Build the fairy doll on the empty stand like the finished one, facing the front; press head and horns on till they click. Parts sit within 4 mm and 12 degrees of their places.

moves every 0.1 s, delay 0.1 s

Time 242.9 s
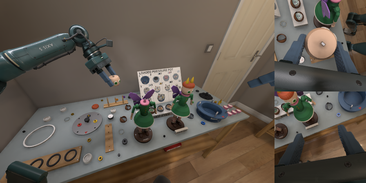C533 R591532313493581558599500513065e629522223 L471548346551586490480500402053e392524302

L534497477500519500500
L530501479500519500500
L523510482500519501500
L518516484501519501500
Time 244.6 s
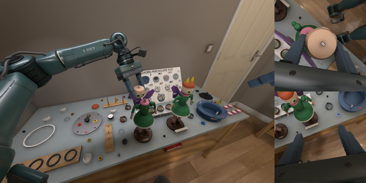C533 R591531313493581558599500513065e629522223 L499555333537586465432499427053e414523316

L513509505
L505506502
hold
hold
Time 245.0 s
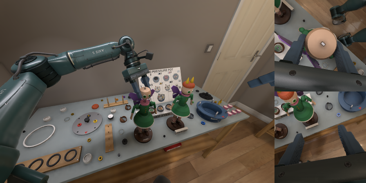C533 R591532313493581558599500513065e629522223 L504558335537586466432500426053e420524318

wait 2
L500501500
L500502500
L500504501
L500505501500500499500
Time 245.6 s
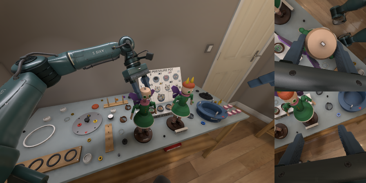C533 R591532313493581558599500513065e629522223 L504558335537586466432500427053e420524318

L500505500
L500505500
L500505500
L500505500
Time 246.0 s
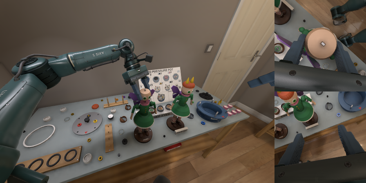C533 R591532313493581558599500513065e629522223 L504560335538586466432500427053e419525318

L500505500
L500506500
L500506500
L500504500
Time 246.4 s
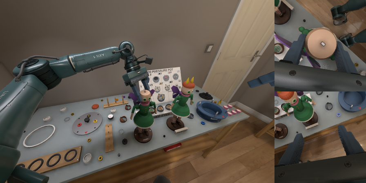C533 R591532313493581558599500513065e629522223 L505562335538586466432500427053e419526318

L500500500
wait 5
L500502500
L500505500
L500508500
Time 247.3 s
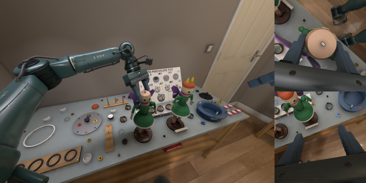C533 R591532313493581558599500513065e629522223 L505563335538586466432500427053e419526318

L500509501
hold
hold
L500504500
hold
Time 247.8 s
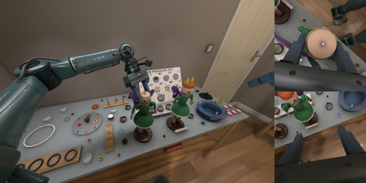C533 R591532313493581558599500513065e629522223 L505564335538586466432501427053e419527319

L500500501500500500500
L500501500
hold
L500501500500500501500
hold
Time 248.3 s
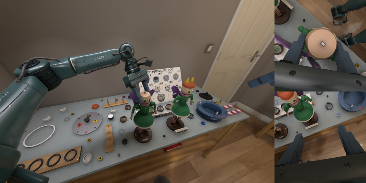C533 R591532313493581558599500513065e629522223 L505564335538586466432500427053e419527318

hold
hold
L500501500500500500514
hold
hold
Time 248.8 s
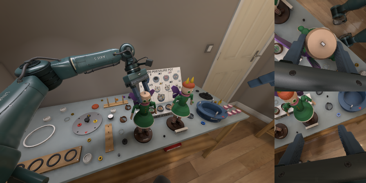C533 R591532313493581558599500513065e629522223 L505564335537586465432500427055e419527319

hold
L498497501
L495492504
L492484507
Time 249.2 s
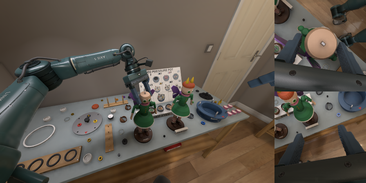C533 R591532313493581558599500513065e629522223 L504564335537586465432500427067e419527318

L489476510
L483474511500498500500
L473478509500494500500
L461485506500489500500
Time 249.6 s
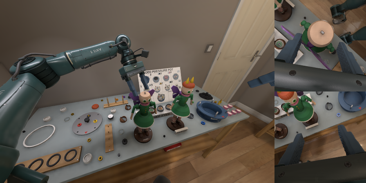C533 R591532313493581558599500513065e629522223 L499555339537586466433500426067e418524317

L451493503500484500500
L446498502500481500500e449502472
L445500501500481500500
L445500501500481501500
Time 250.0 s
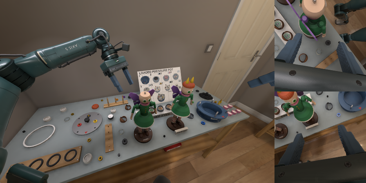C533 R591532313493581558599500513065e629522223 L481551340544586475450500413067e400524309

L444501501500480501500
L444500501500480500500
L444500501500481500500
L445501502500481500500
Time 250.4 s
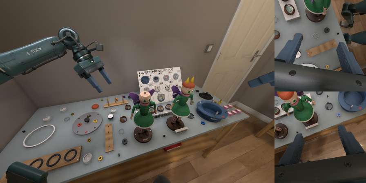C533 R591531313493581558599500513065e629522223 L457551341549586488477500403067e383528294

L447503504500481501500
L451508507500481501500
L455513512500481500500
L461519516500480500500
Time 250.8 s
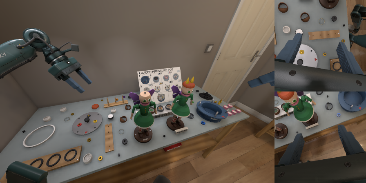C533 R591531313493581558599500513065e629522223 L435553342550586503505500400067e373533281

L466524520499480500500
L472531524499481500500
L477536529500481500500
L481540532500480501500
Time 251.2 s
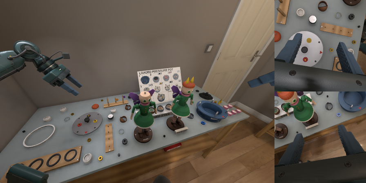C533 R591531313493581558599500513065e629522223 L420563350548586516533499405067e370537274

L483542533500480501500
L485543534501481500500
L485544534501481500500e505500511
L484544534500480500500e507500515
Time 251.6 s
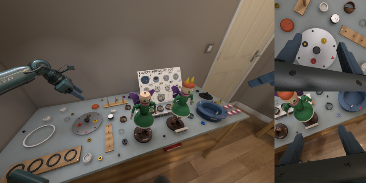C533 R591531313493581558599500513065e629522223 L413580363541587529558500418067e370539276

L484544534500480500500e509502519
L485545534500480500500e511506522
L486543534501481500500e513507524
L489540530501484500500e514506524
